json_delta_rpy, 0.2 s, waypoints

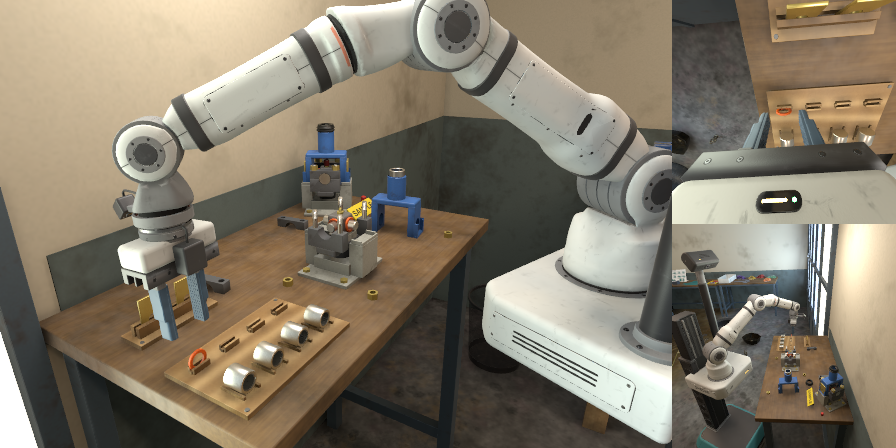R 290 636 78, -6 -3 -100, 39 -92 0, 42. Base. Camera -253 770 407, 77 -53 -36, -57 -82 -2

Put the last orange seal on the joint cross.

{"arm": {"position": {"x": -3.5, "y": -0.6, "z": -22.8}, "rotation": {"roll": -0.1, "pitch": 0.0, "yaw": -0.5}}, "base": {"forward": 0.1, "left": 0.0, "turn_left": 0.0}}
